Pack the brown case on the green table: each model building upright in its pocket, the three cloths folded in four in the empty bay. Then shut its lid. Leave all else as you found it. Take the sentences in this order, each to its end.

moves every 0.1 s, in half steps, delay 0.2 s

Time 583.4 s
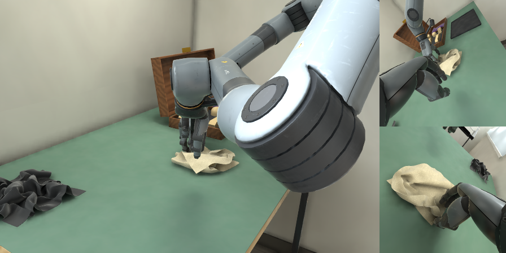C520 R506605490508599511444514418040t517519624i526575625m506575625r487540567e584502523 L504581429500600500493500400021t517472624i525435625m506434625r487460566e523526320

R500502500
R500502500
R500502500
hold
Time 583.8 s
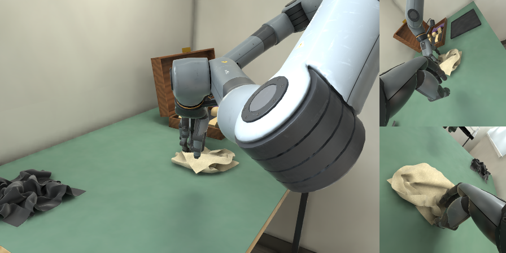C520 R506605490508599511444514418040t517519624i526575625m506575625r487540567e584503523 L504581429500600500493500400021t517472624i525435625m506434625r487460566e523526320

hold
R498502499
R497502496
R495502491
R492502485i500502500
R491502481
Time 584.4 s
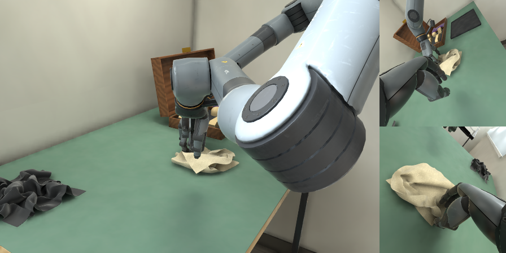C520 R505606489508599511444514418039t517519624i526573625m506575625r487540567e584503523 L504581429500600500493500400021t517472624i525435625m506434625r487460566e523526320

R491500481i500504500
R491502481
R489502481
R491502482i500503500
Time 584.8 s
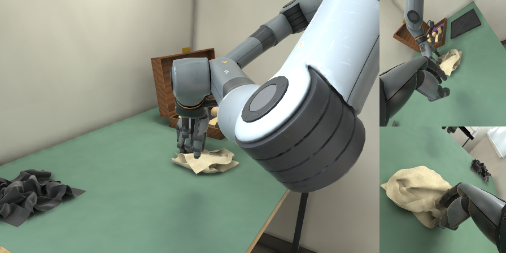C520 R504606485508599511444514418039t517519624i526574624m506575625r487540567e582503522 L504581429500600500493500400021t517472624i525435625m506434625r487460566e523526320

R491502481i500504500
R492502483
R493502486
Ri500503501
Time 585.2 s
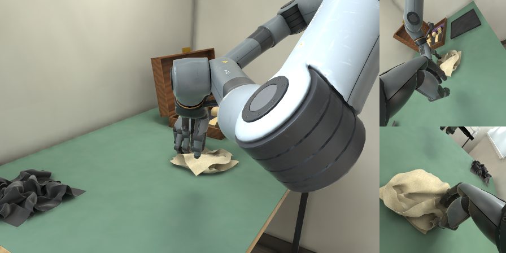C520 R502606482508599511444514418040t516519624i526575624m506574624r487540567e580504520 L504581430500600500493500400021t517472624i525435625m506434625r487460566e523526320

R499502497m500501500
hold
hold
hold
